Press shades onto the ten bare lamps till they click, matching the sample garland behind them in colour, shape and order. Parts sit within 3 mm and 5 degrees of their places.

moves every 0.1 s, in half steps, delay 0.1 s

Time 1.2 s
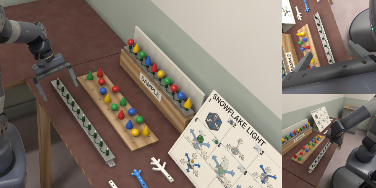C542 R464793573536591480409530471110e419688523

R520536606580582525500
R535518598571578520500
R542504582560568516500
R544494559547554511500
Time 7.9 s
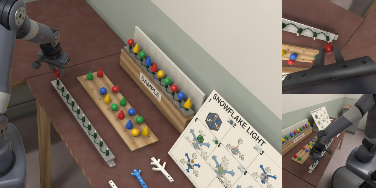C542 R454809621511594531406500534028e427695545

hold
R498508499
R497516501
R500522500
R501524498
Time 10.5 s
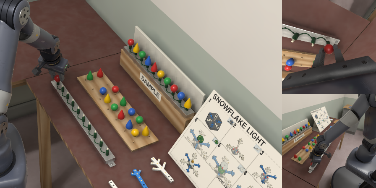C542 R454817622512594531406500534034e428698551

hold
R501490496
R508468494500502500500
R531454489500508500500
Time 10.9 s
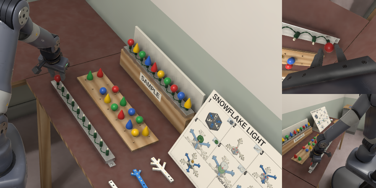C542 R454815621512594531406500534036e428698550

R561458480500518500500
R583472473500524500500
R592486470500530500500
R595496468500532500500
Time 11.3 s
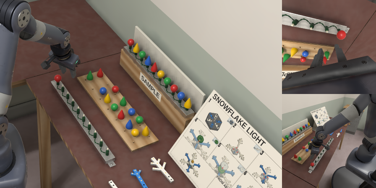C542 R470807616517594529413500550036e432696543

R595504468497534501500
R593510468497534501500
R593512468500534500500
R588514470500530500500
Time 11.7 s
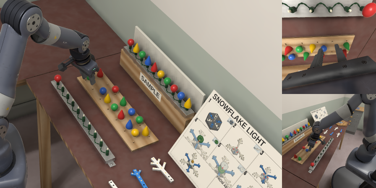C542 R491809609522595523429499570036e440698544

R581518472498526499500
R567518476498520499500
R548516482501514498500
R529512489501508498500
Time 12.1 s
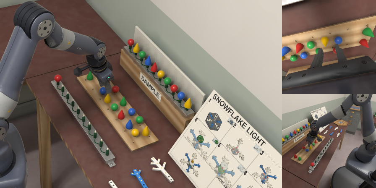C542 R506813605525595519440500580036e448703546

hold
R503500497
hold
R499498497
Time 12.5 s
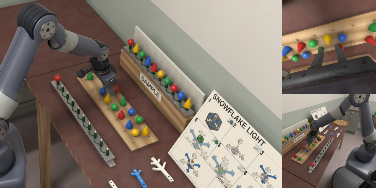C542 R507813604526595518441500581036e449703546

hold
hold
R496498499
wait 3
R500518500
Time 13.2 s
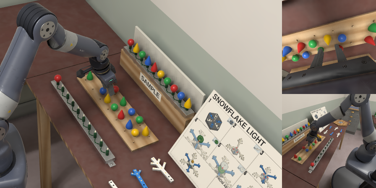C542 R507813604526595518441500581036e449703546

R500538500
R498546499
R499540497500500500500
R499532497
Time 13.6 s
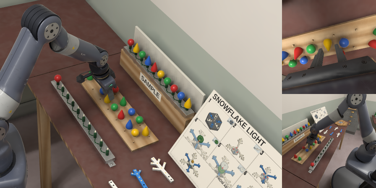C542 R507822605526595518441500581036e452707550

R499522497
R499510497
hold
hold
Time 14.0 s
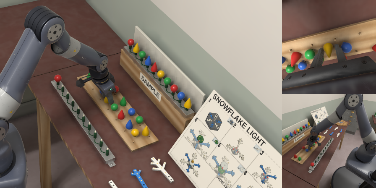C542 R507825605526595518441500581036e453708551

hold
hold
R501498498
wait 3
R501500498500500500464
hold
hold
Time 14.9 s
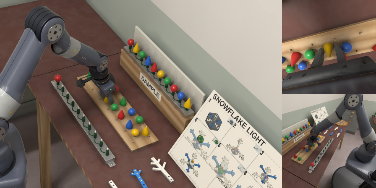C542 R507826605525595518441500581030e453708552

hold
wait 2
R496488499
R494472500
R480460502500496500500
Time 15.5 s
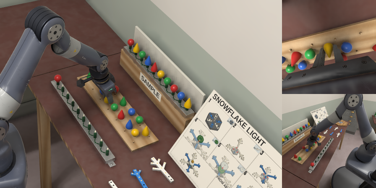C542 R507824605525595518441500581027e452707551

R460456506500488500500
R442462508500478500500
R434468510500472500500
R431474511499470502500
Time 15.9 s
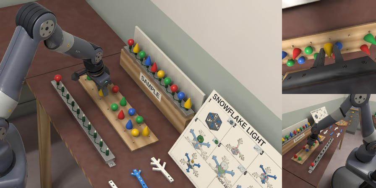C542 R498816606524595521432501574027e444701547

R431478511499468502500
R429482510502464501500
R429484510502464501500
R429486510500466500500
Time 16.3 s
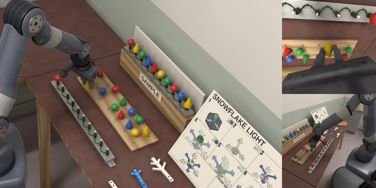C542 R482812609517595526416501554027e437697544

R429488510499468502500
R432492509499472502500
R434498508500474500500
R447504508502480501500
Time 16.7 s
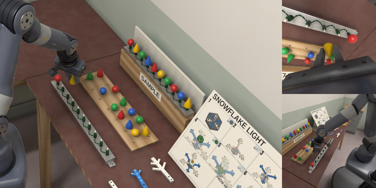C542 R467810611511595528406501534027e431695542

R465510505501486503500
R479512499
R492506497500498500500
hold
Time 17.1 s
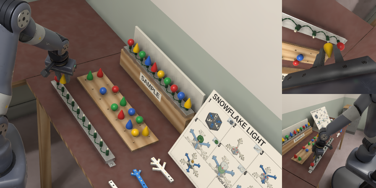C542 R460812612508595530403500526027e430695543

hold
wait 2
R501508498
R501516496
R501522496500498500500
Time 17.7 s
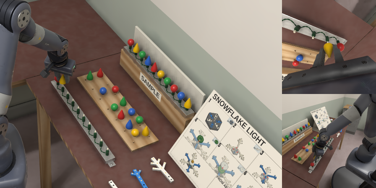C542 R460813613508595530403500526027e431696544

R499522497
R499522497
R499522497
R501522496
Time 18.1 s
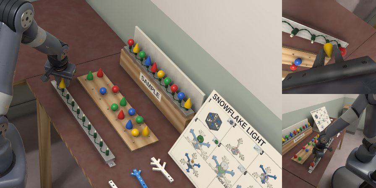C542 R460818612508595530403500525027e433698547

R499522496
R499524496
R499528496
hold
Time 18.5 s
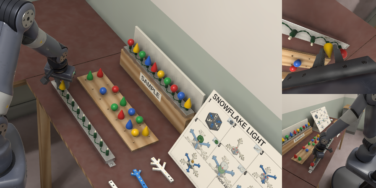C542 R460819612508595531403500525027e433698548

R499526496497500501500
hold
hold
R499514496
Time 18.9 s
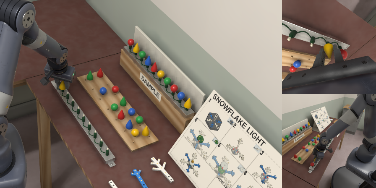C542 R460820612508595532403500525027e433698548

R501504496
R501498498
R501494498
hold
